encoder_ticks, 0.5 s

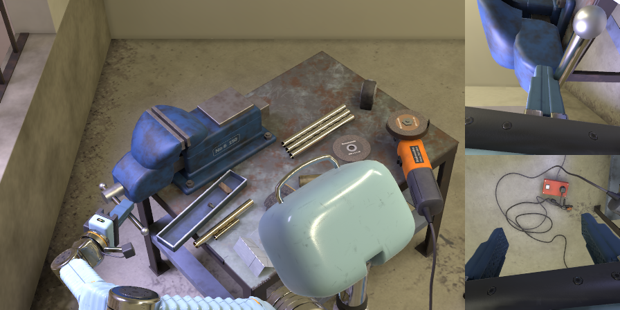R joints -47 32 -9 55 -11 106 37, 450 20 775, 0 0 -100, 0 100 0, 94. L joints -10 -56 -101 95 43 58 -37, -2 721 533, 90 41 -13, -15 1 -99, 0. Torso joints 133. Camera -528 -399 1916, 42 56 -72, 76 -65 -6
1516,2415,1950,2673,1920,3251,2469,94,1929,1408,895,3126,2532,2704,1624,0,133

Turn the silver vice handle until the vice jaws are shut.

1516,2415,1950,2672,1920,3251,2470,94,1733,1293,791,2923,2468,2719,1621,0,133
